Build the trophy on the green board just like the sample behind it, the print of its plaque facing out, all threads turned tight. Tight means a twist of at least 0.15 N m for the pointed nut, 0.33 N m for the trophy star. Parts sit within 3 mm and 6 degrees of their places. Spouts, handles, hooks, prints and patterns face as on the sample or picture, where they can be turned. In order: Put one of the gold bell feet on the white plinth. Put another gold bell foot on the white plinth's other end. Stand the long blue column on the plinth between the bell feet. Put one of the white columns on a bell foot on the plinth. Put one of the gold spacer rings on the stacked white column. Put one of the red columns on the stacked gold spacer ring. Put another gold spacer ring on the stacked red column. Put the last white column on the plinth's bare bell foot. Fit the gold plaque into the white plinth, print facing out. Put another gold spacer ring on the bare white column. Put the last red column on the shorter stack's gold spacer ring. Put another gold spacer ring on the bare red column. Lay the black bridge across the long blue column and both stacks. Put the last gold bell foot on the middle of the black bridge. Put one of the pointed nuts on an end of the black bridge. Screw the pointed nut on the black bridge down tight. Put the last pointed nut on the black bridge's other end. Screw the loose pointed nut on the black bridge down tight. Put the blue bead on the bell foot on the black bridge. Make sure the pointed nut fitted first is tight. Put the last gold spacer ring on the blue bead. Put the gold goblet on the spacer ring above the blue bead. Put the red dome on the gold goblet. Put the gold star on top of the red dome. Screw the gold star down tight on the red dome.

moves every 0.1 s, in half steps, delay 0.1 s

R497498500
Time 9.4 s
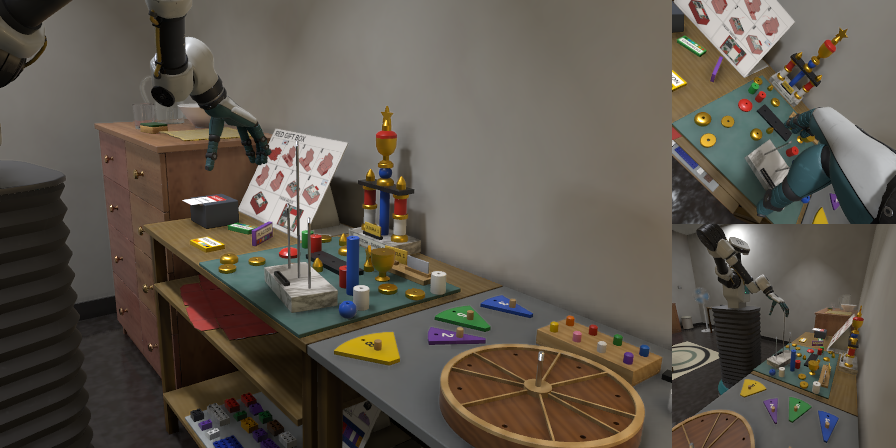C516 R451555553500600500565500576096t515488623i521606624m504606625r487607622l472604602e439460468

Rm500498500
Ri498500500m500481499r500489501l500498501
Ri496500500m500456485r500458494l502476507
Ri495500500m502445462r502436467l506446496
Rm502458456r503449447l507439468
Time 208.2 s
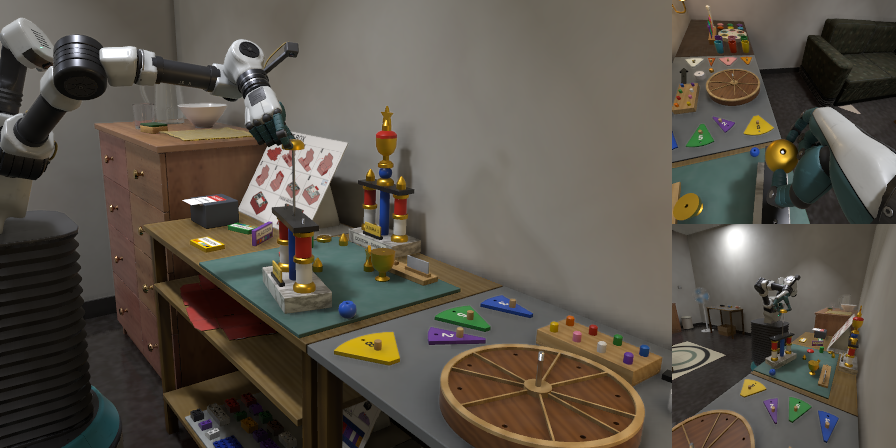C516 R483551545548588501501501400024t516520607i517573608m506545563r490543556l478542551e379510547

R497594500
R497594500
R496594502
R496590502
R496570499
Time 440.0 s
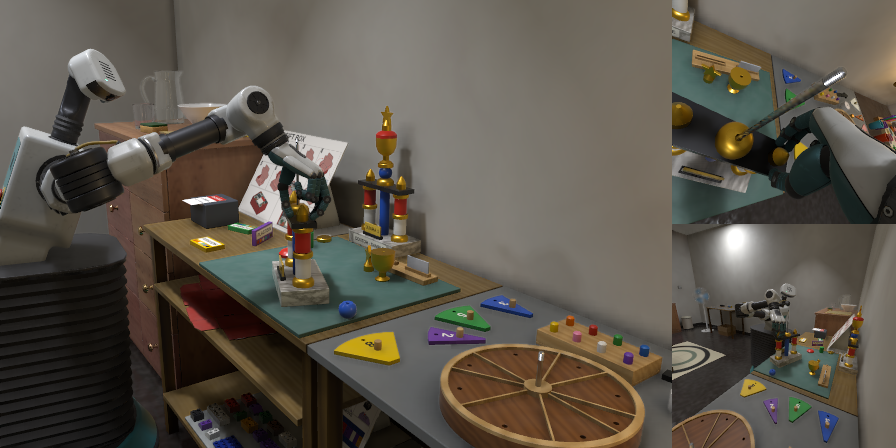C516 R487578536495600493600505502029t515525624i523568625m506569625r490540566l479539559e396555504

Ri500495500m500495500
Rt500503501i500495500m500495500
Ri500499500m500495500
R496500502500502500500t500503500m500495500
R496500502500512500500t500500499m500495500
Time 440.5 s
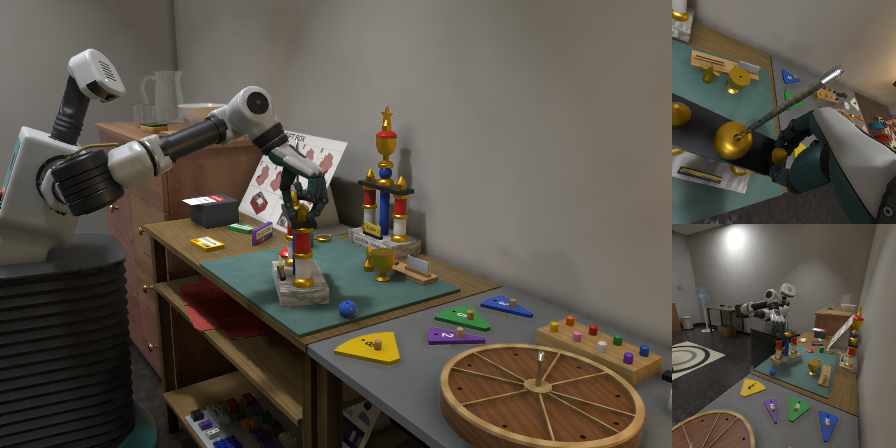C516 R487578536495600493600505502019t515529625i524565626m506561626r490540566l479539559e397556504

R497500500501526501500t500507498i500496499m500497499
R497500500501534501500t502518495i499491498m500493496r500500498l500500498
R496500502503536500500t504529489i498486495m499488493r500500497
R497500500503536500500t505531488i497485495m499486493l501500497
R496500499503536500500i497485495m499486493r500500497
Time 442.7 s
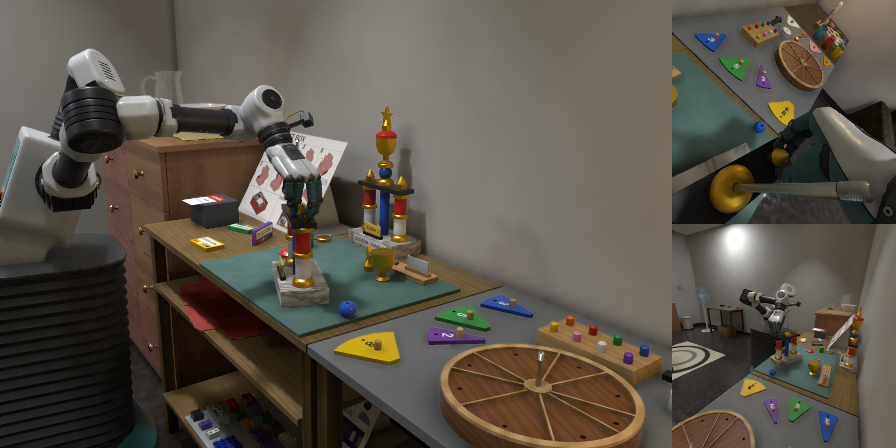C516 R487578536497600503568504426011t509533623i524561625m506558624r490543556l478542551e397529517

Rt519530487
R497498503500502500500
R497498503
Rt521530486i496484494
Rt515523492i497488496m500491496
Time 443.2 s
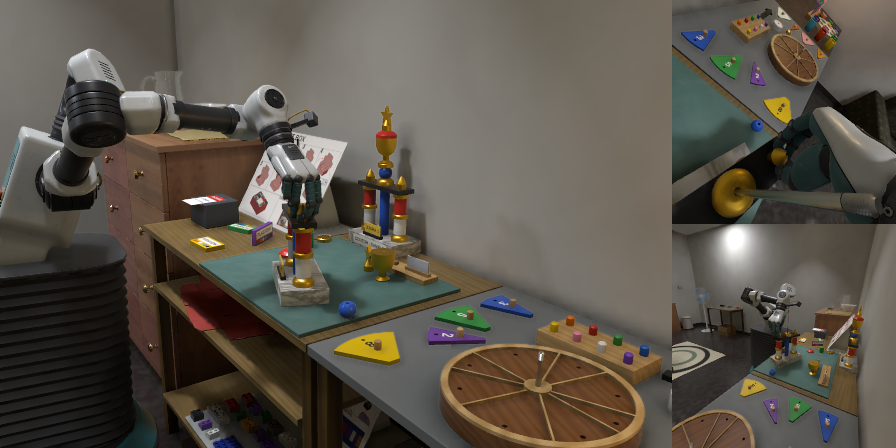C516 R487578536497600503565505424011t509533623i524561625m506558624r490543556l478542551e397528518

R499496501t506508498i499496499m500497499
R497496500500498500500t499499500i500501500m500501500
R497496500499476501500t499497500i500503500m500504500
R497494500497452503500t500496500i500505500m500506500
R497494500497438503500t504492500i500509500m500511500r500498504l501498503
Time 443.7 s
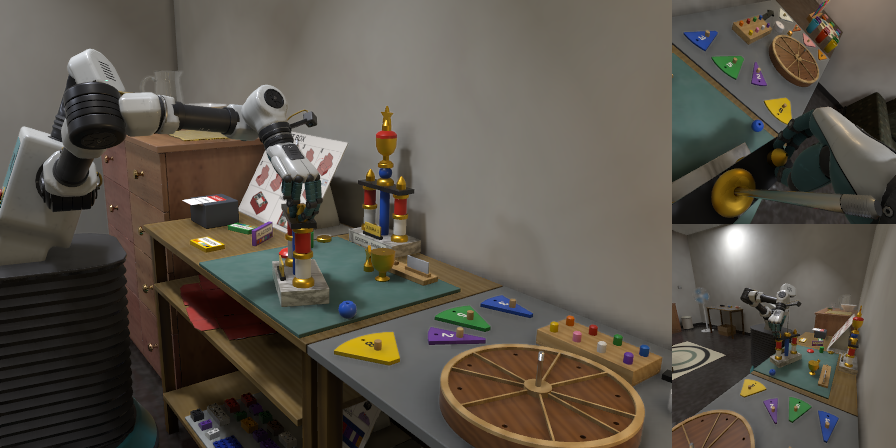C516 R487578536496600503572505431017t508530624i524564625m506560624r490543556l478542551e396533514

R497496500496434502500t506493501m500509501r500499503l500499503
R497496503496434502500t505496501i499503500r500498507l500499504
R497496503496434502500r500499504l500499502
R497496503494434500500t501501500i500498500l501498504
R497498503494438500500r500500502l501499504
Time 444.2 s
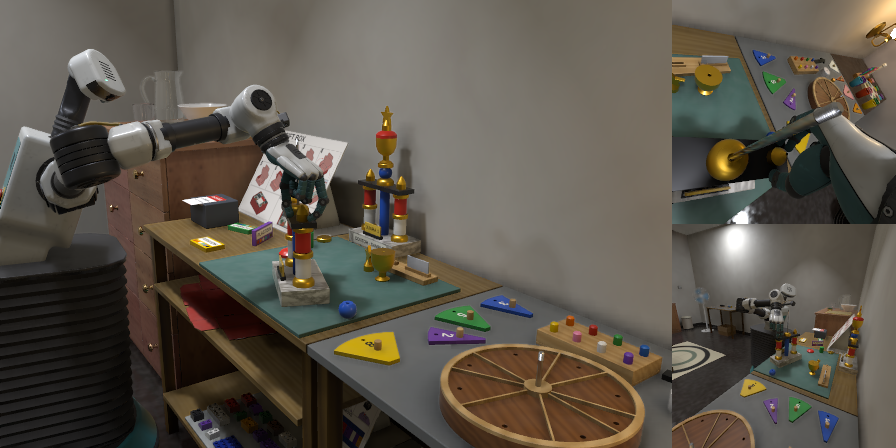C516 R487578536494600496598505479032t514523624i524571625m506570625r490540562l478540555e396551505

R497498503496460502500t501500500r500500502
Rr500500502
Rr500500502l500500501
Rr500500502
hold
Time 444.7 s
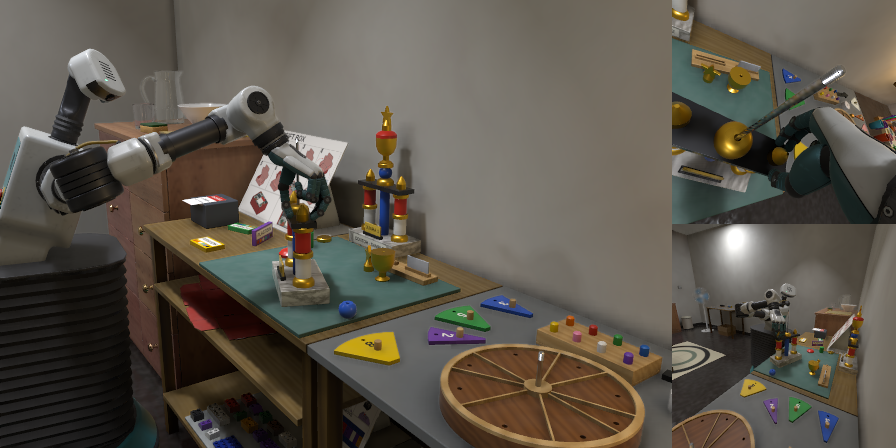C516 R487578536495600493600505502031t515524624i524569625m506570625r490540566l479539559e396554504

hold
hold
Ri499501501
R497498500
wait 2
Rt500505500i500494500m500495500
R497500500
Rt500505500i500493500m500495500
Rt500505500i500493499m500495500
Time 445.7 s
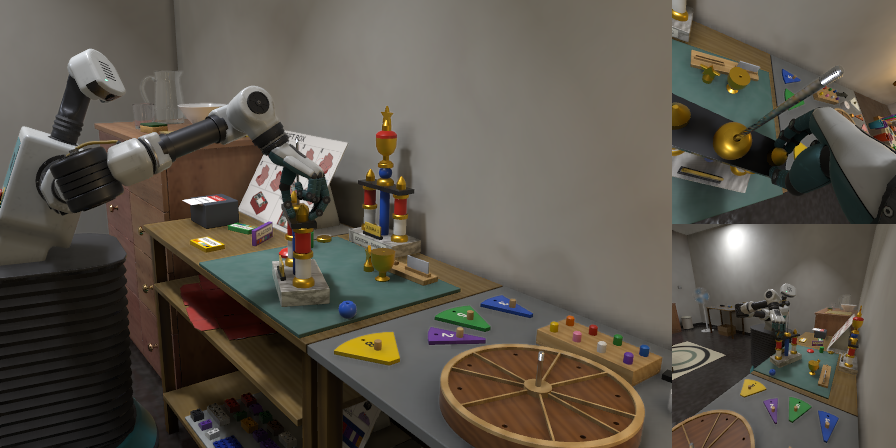C516 R488578536495600493600505502022t515528624i524565626m506566625r490540566l478539560e396555504

Rt500504500i500498499m500495500
R496500502500502500500t500499500m500495500
R496500502500512500500m500495500
R497500500503526500500t500502500i500499500m501500500
R497500500503534500500t501514497i499494499m500496498r500500499l500500499
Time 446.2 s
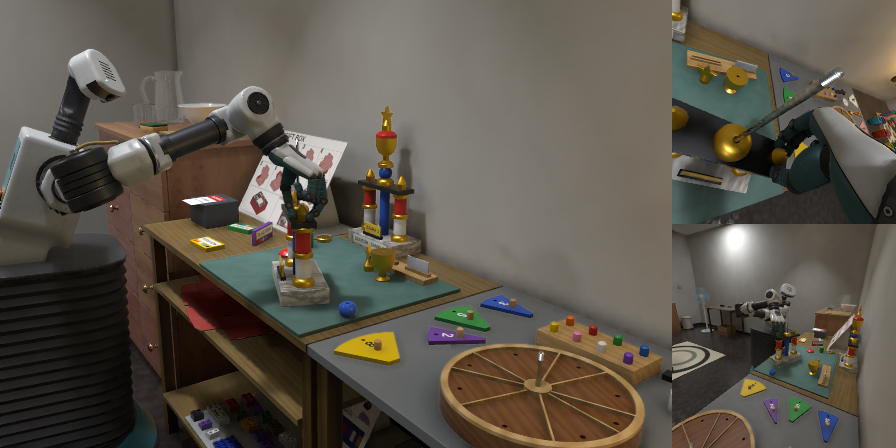C516 R488578536495600494600505494018t515528625i524564625m506560626r490540566l478539560e396553504

R496500499503536500500t503525492i498489497m500490495r500500497l501500497
R497500500503536500500t505532487i497485495m499485493
R497500500503538500500m499486493r500500497
R497500500500538500500t508531487i497485494m499485493r500500497l501500498
R496498499500534500500l500500498
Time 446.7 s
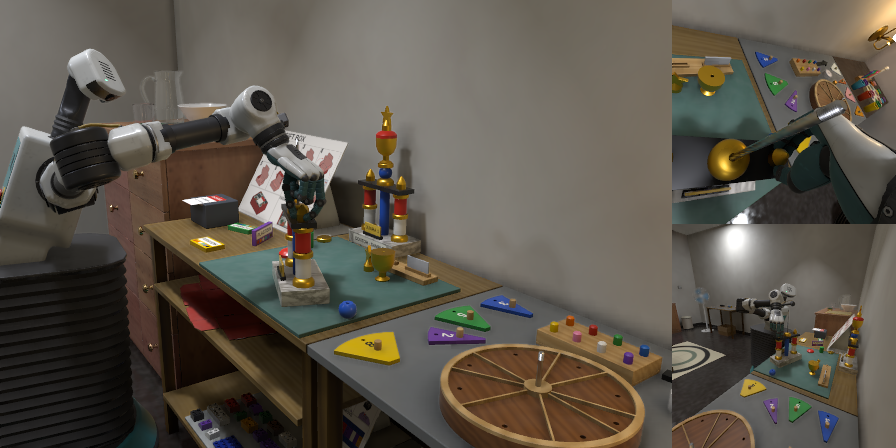C516 R488578536494600498593505465013t509532624i524561625m506560625r490540562l479539556e395544507

R496498499500524500500t511531487r500500497l500500498
Rt513531487r500500497l500500498
R496498499
Rt514531487r500501497l500501498
hold
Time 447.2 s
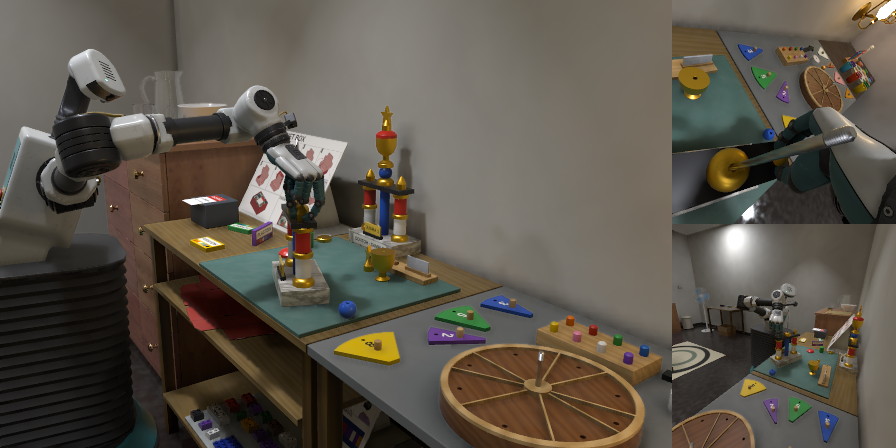C516 R488578536495600499589504455013t509532624i524562625m507559625r491540559l479539553e395541509

R497498500501506501500
R496498502503518500500t514531487i498484495r499501499l500501499
R497498503503526500500
R497498503501530499500
R499498504501530499500i496483494m499490495r500502499l500501499
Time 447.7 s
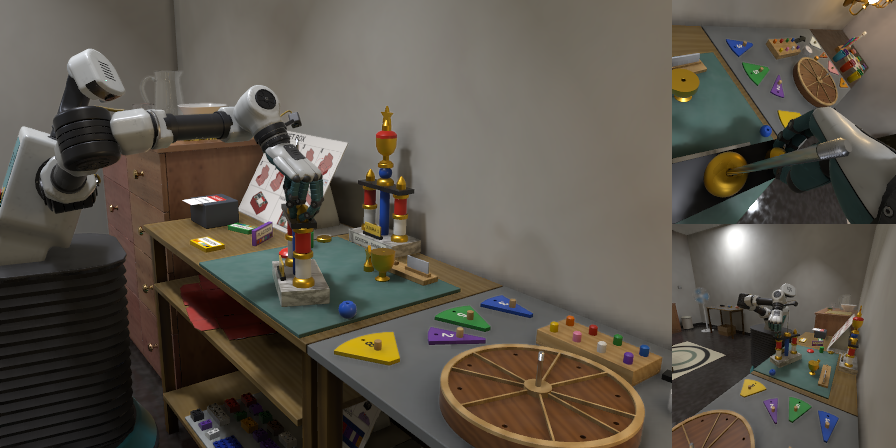C516 R487578536495600501582505443010t511533624i525562625m506555624r490542557l478541552e396536511

R499500504501530499500t515530486i496483493m499491495
R499500504503524500500
R499500504501514501500
hold
R500500503500502500500t517530487i496482493
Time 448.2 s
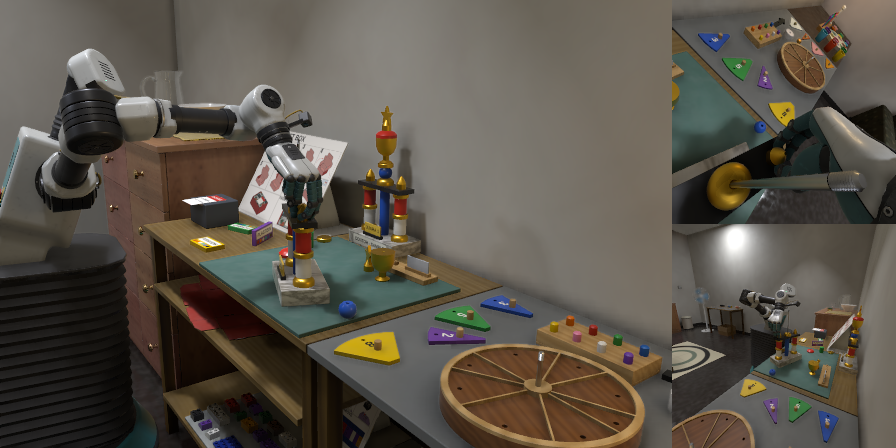C516 R487578536496600502572505431010t510534623i525562625m506556624r490543556l478542551e396531515

hold
hold
R499498504t514523491i497486495m500493497
R502496507501498501500t505508498i499495499m500498499
R502496507500480503500t500499500i500501500m500501500
R502496507499458501500t500497500i500503500m500503500
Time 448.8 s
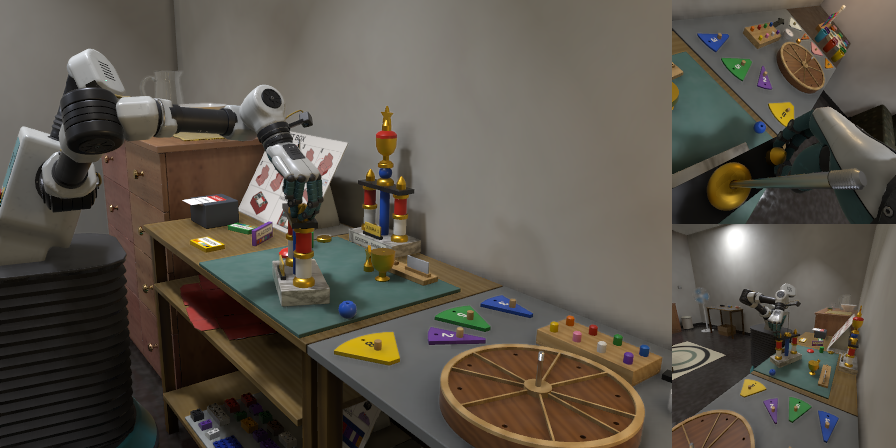C516 R488578536495600502573505432011t509533624i525563625m506556624r490543556l478542551e396531515

R499496504499444501500t501495500i500505500m500505500
R496496504496442502500t504490500i500510499m500513500r500498504l500498504
R496496504496442502500t504492501i499510500m500514501r500499503l500499503
R496496504496440502500t504496501i498509500m500512501r500498507l501498506
R497496503497440500500m500503501r500499504l500500503
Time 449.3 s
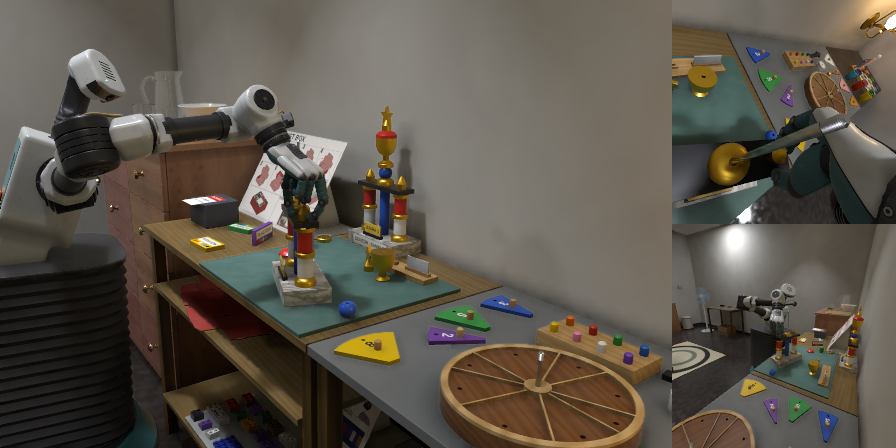C516 R488578537494600497596505471034t513523624i524574625m506570625r490542559l478541554e395545507

R496498502496446499500i499500500m500498500r500500504l500500503
R497496500496464499500i501495500r500500502l500500502
R497496500i501494500r500500502
Rt501500500i501495500r500500502
Ri500495500r500500502l501500501
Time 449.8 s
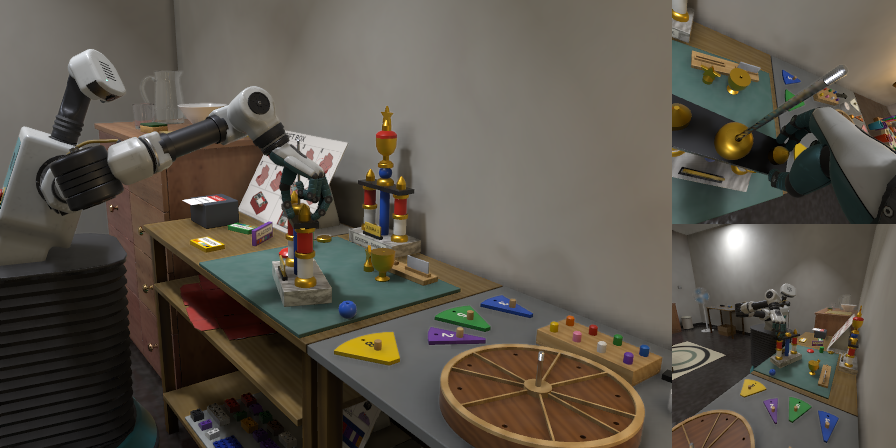C516 R488578537495600492600505502032t514524625i524572625m506570625r490541564l478540558e396553504

Ri500498500r500499501
Rr500499501
R499498501t500506500i500495500m500496500l500499501
R502498504
R503498506t500506500i500495500m500496500
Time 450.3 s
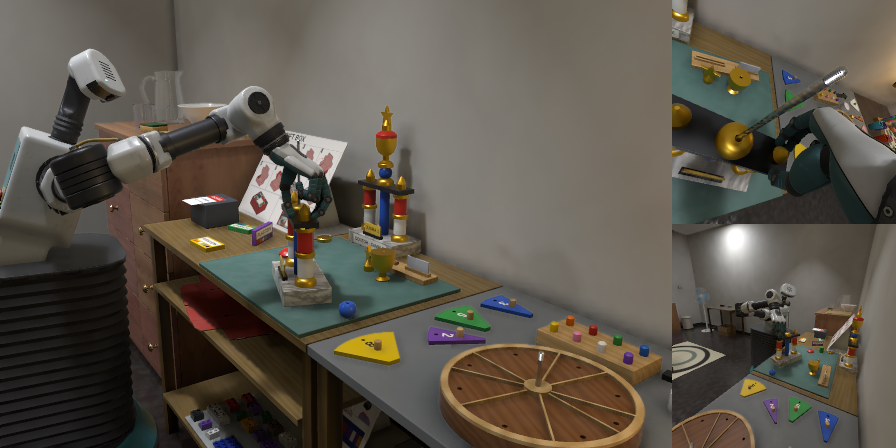C516 R488578537495600492600505502024t515528625i524566625m506567625r490540566l479539560e396552504

Rt500505500i500495500m500496500
Rt500500499i500495500m500496500
Rt500500499i500499500m500496500
R497500500501506501500m500496500
R497500500501518501500m500498500
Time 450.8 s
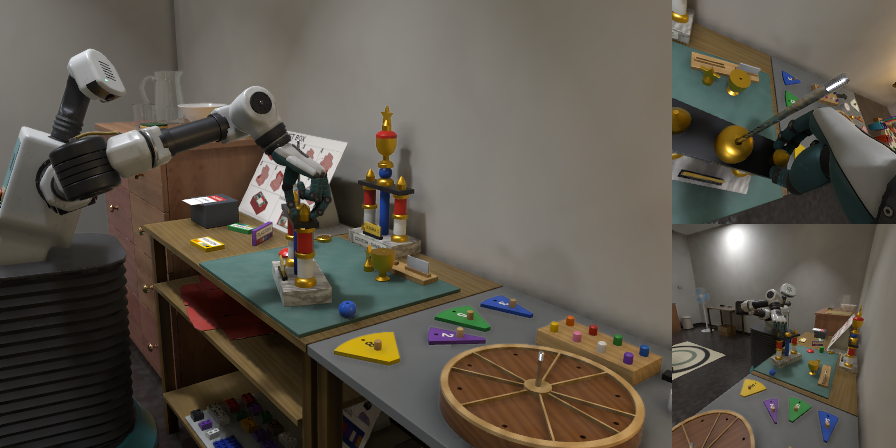C516 R489578537495600493600505501020t514527624i524563625m506562625r490540566l478539560e396550505

R497500500503528500500t502514497i499493498m500495498r500500499l501500499
R497500500501532499500t503527491i498486496m500489495r500500497l501500497
R497498500503532500500t505536484i497482493m499484491
R499498499503534500500m499484492r500500497l501500497
R499498499503534500500t506535484i496483493m499484492r500500497l501500497
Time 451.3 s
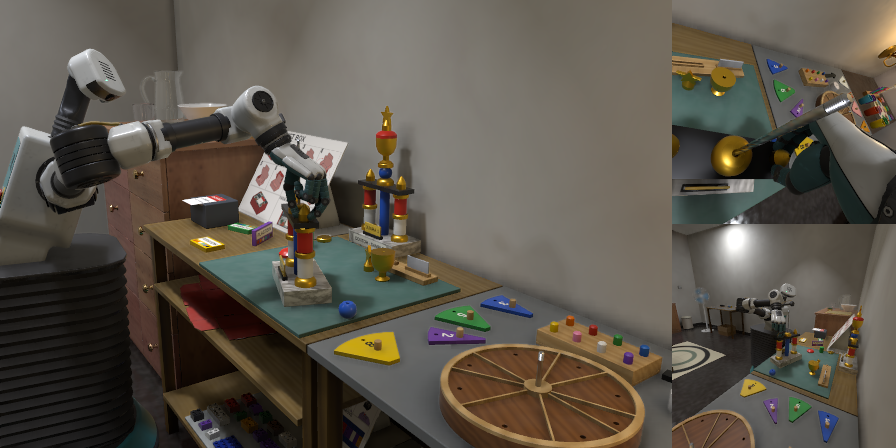C516 R489578538494600497597505476014t513531624i524559625m505561624r490540563l479539557e395544507

R499498499501532499500r500500497
R499498499500526500500r500500497l500500498
Rt510534485i497484494r500500497l500500498
hold
R497496497500502500500
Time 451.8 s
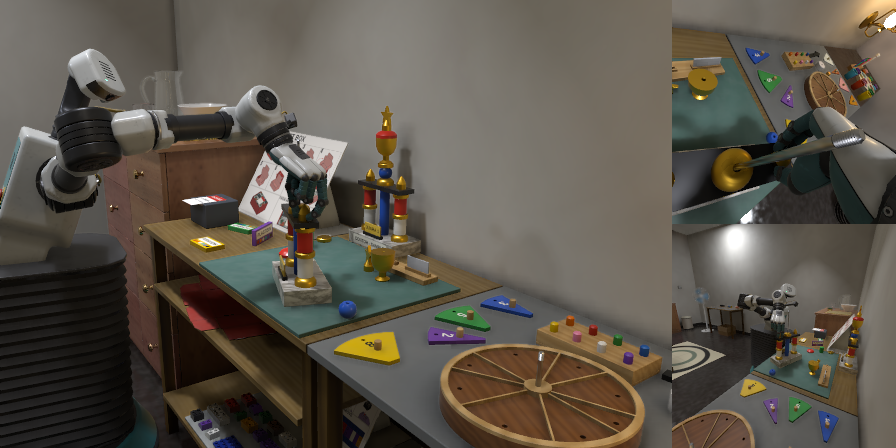C516 R489578538494600499592505460014t510531624i523559625m504561624r491540559l479539553e396538510

Rt512535484r500501498l500501499
hold
R497496497500502500500
R497498497500510500500t513535484r499501499l500501499
R498498496500518500500
R498496496500522500500
R497496494503524500500t514535484r500502499l500501499
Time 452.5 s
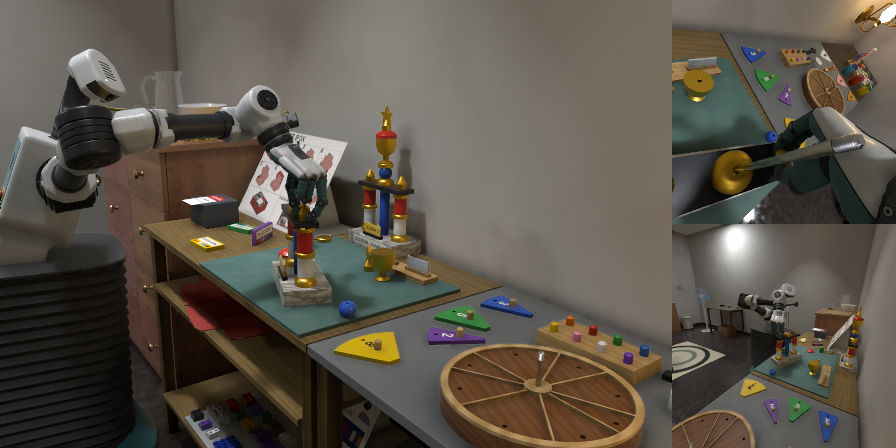C516 R489578538494600499589505454013t509531623i523558625m504561624r490541557l478541551e396536512

R497496494503524500500
R497496494500522500500
R497496497500516500500
Rt516535484
hold
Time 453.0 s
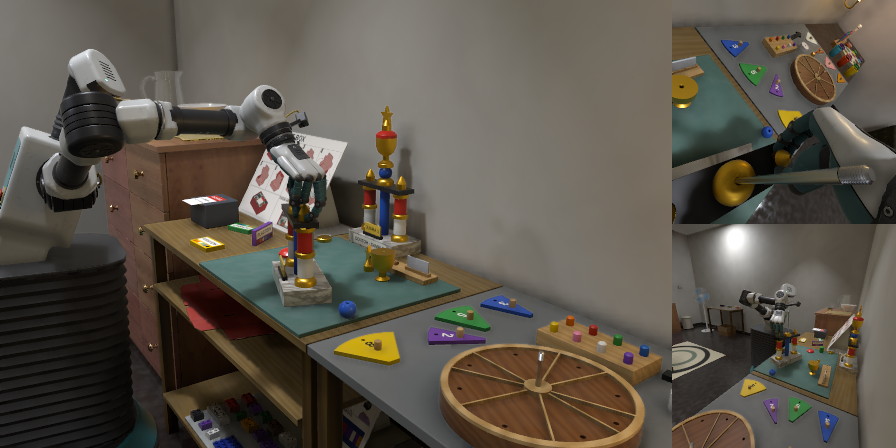C516 R489578538495600502581505441013t509531623i524558625m505561624r490543556l478542551e396532514

hold
R497496497500510500500t517536483
R496496496500518500500
R496496496500522500500
R496496496500522500500
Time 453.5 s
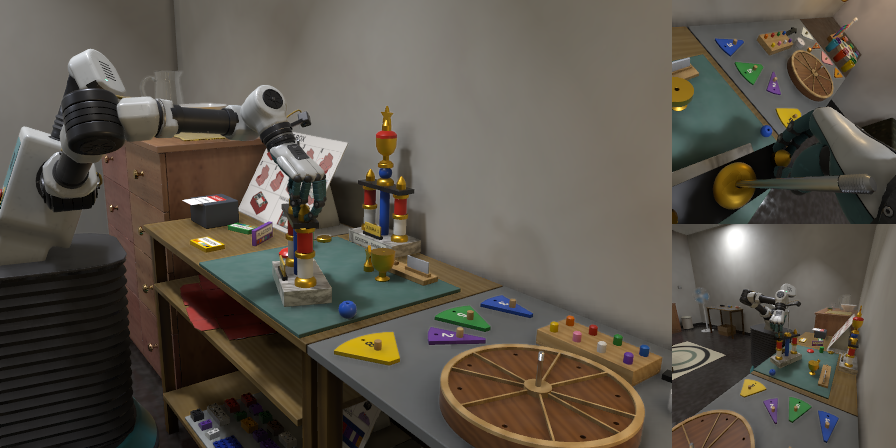C516 R489578538495600503577505436013t509531623i524558625m505561624r490543556l478542551e397530516

R497496497500516500500t518536482i497484493
hold
hold
hold
Rt515528489i496488495m501487494
Rt506510498i498496499m500496499
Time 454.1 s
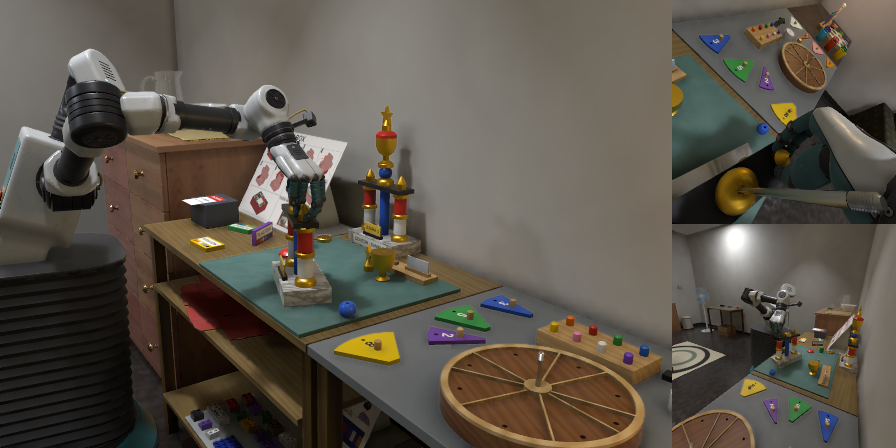C516 R489578537496600503572505430013t509531623i525558625m505561624r490543556l478542551e397528518

Rt500499500i500501500m500501500
R497498497t500497500i501503500m499503500
Rt501496500i501505500m499505500
Rt505492500i501513500m500510500r500498504l500499504
Rt507492501i500514501m501506501r500499504l500499503
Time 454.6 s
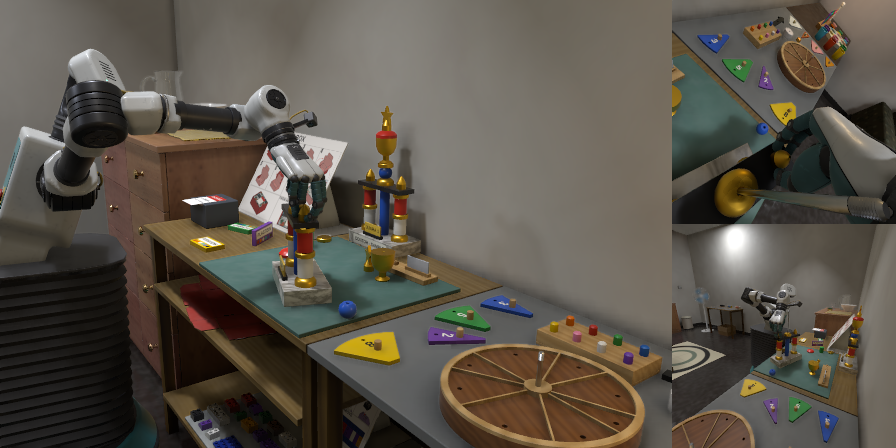C516 R489578537496600503571505430024t510526624i526562624m504567624r490542557l478541551e397528518

R497496500t505496501i499514501m501504501r500498507l501498506
Rt502500501i498510501m501501501l500500503
Rt501502500i497507501m501501501r500500504l500500503
Rm501501500r500500502l500500502
Ri498502501m501501500r500500502
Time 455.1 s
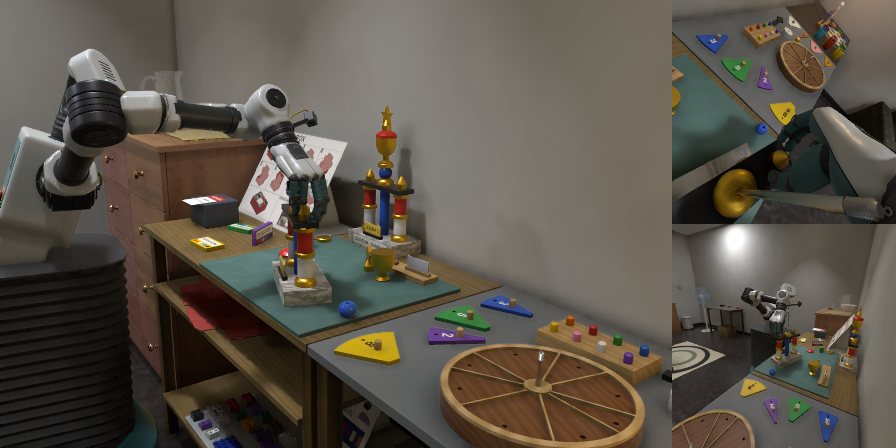C516 R489578537496600503571505430035t515523624i522576625m507571625r490540565l478540558e397528518

Ri499500500
Rr500500502l500500501
Rt500499500i501497500m499499500r500500501
Rt500492501i500506502m499490494
Rt500479502i499518502m498476477
Rt500471500i495527500m499475462l501499501
Rt500473497i494525496m501484462
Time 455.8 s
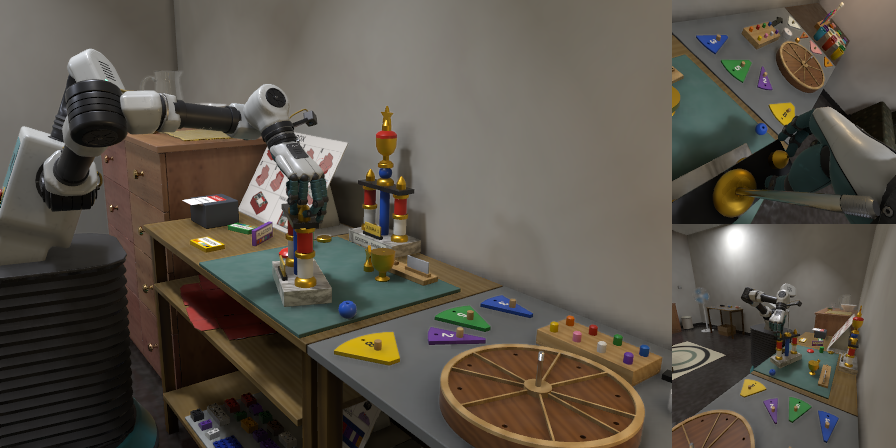C516 R489578536496600503571505429054t515504626i521592627m505553607r490540566l478540559e397528518

Ri494514496m501490472
Ri497506498m501499487
Rm500499493
hold
hold
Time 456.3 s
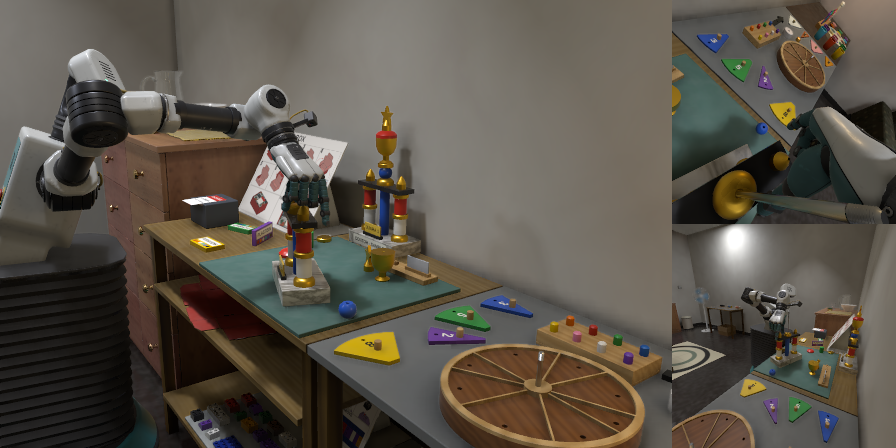C516 R489578537496600503571505430072t515488623i515606624m506544575r490540566l479539560e397528518

hold
hold
hold
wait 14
R488490489501500499500t501511502i500490502
R481484474504500496500t501517502i500483502
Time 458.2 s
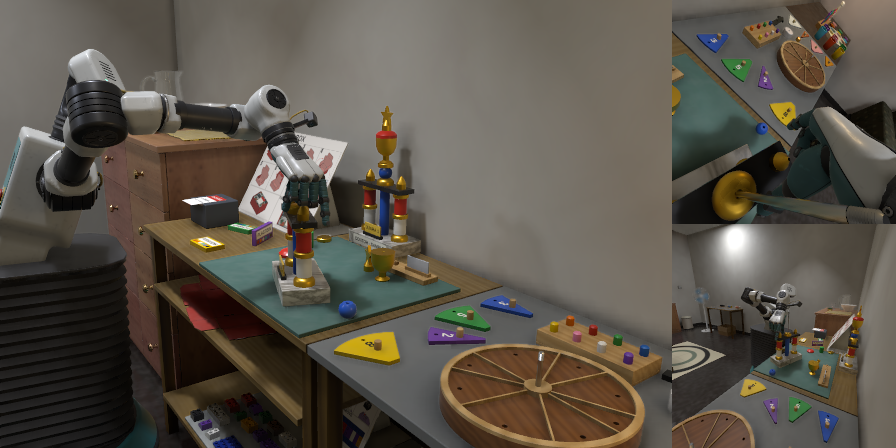C516 R489578537496600503571505430071t515488623i515606624m506543575r490540566l479539560e397529517

R482482461505498494500t500515501i500484501
R487486455507496493500t500511500i500489500
R501488446510496490500t500510500i500491500
R516492439512496487500t500510500i500489500m500500499r500500499l500500499
R542506441516496485500t500504500i500496500r499500500l500501500
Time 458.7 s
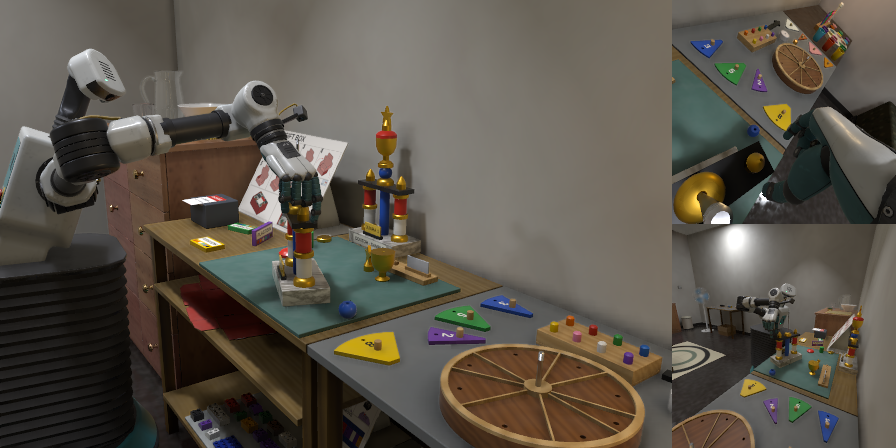C516 R488575526502600510573505432039t515509625i515584626m506543575r490540566l479539560e396551505

R563524453518496484500t500510499i500490499r500500499l500500499
R578546463518498481500t500499500i500502500r500500501l500500501
R582562470518498481500
R580578470519498482500t500496500
R571582468518498484500
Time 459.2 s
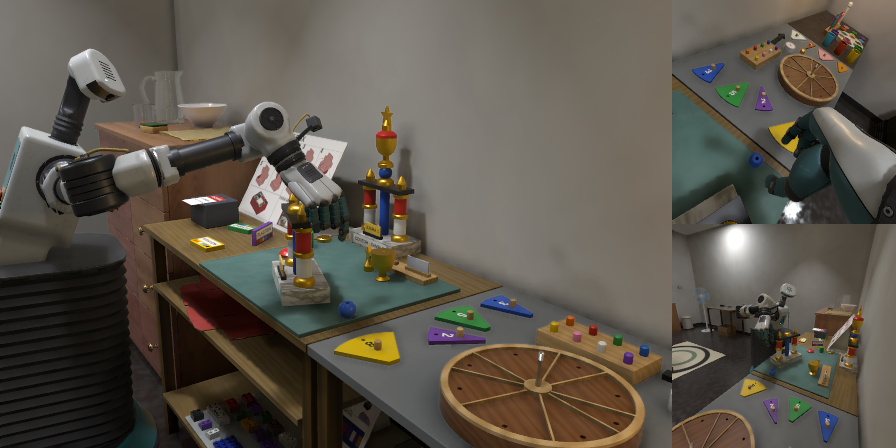C516 R505585516515596525576506435033t515513625i515580626m506543574r490540566l479539560e400556506

R558580470515498484500
R544564476514498485500
R524538486
R507512496
hold
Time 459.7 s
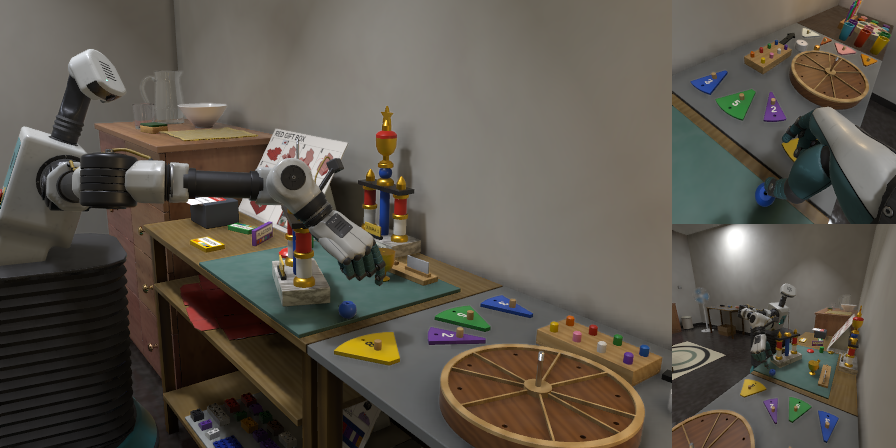C516 R518601511523591536577506437034t515513624i515581626m506543574r490540567l479539560e404555509

hold
hold
hold
hold
R492494503
hold
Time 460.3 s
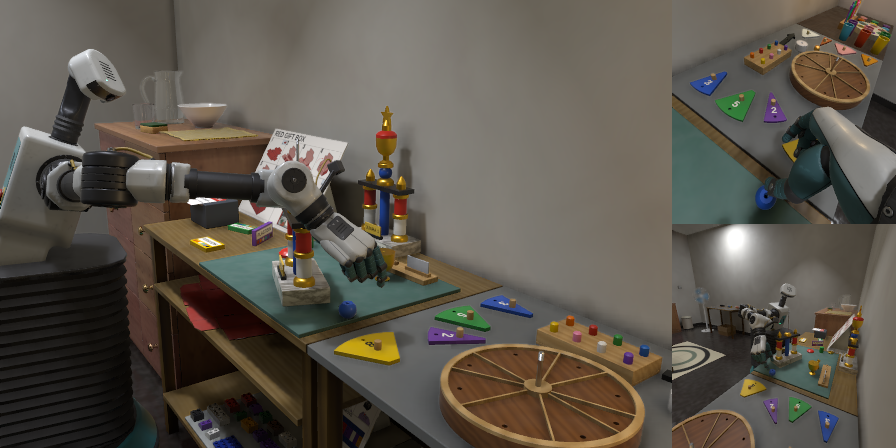C516 R518601511523591536577505437034t515513624i515581626m506543574r490540567l479539560e404556509

hold
hold
B499501500
B492505498
B479512495
B468519493
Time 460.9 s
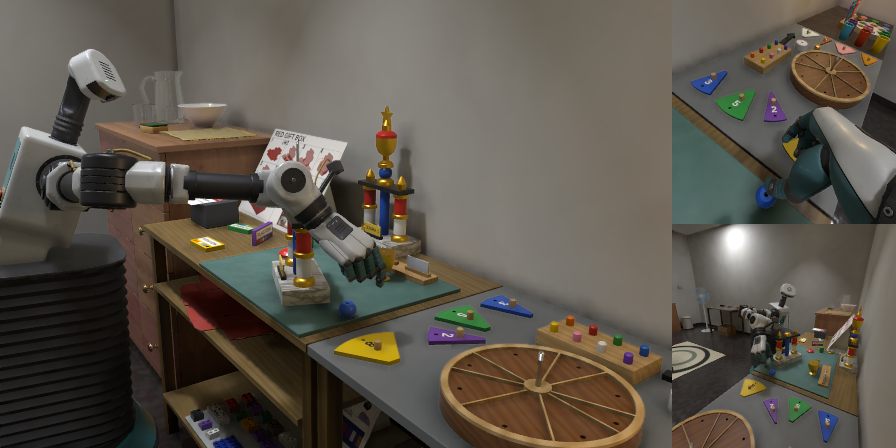C516 R516602510523591535577506436034t515513624i515581626m506543574r490540567l479539560e399556508

B466520492
B474516494
B488507497
hold
hold
